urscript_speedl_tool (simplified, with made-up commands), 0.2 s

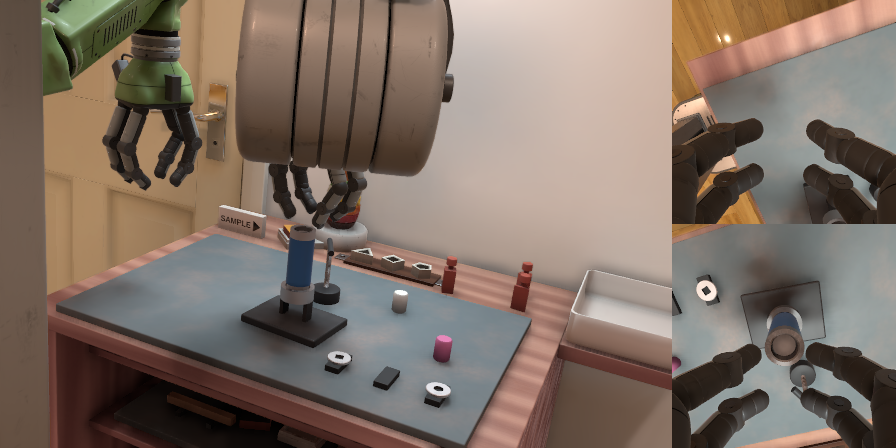R 0 265 867, 0 100 0, -77 0 63, 30, tips 18 -23 146, 18 23 146, -18 20 145, -18 -19 145. L -215 256 927, 0 100 0, 71 0 71, 30, tips 19 23 146, 18 -23 147, -18 -23 146, -18 23 147. Base. Camera 429, 3 31 95, 99 -10 0

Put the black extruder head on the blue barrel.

right: speedl(in_tool([0.001, 0.003, -0.002, 0.00, 0.00, 0.00]), a=5)
right: rq_move(192)
right: set_thumb([0.000, 0.000, 0.000])
right: set_index([0.000, 0.000, 0.000])
right: set_middle([0.000, 0.008, 0.002])
right: set_ring([0.000, -0.005, 0.002])
left: speedl(in_tool([0.000, 0.000, 0.000, 0.00, 0.00, 0.00]), a=5)
left: rq_move(194)
left: set_thumb([0.000, 0.000, 0.000])
left: set_index([0.000, 0.000, 0.000])
left: set_middle([0.000, 0.000, 0.000])
left: set_ring([0.000, 0.000, 0.000])
set_base([0.000, 0.000, 0.00])
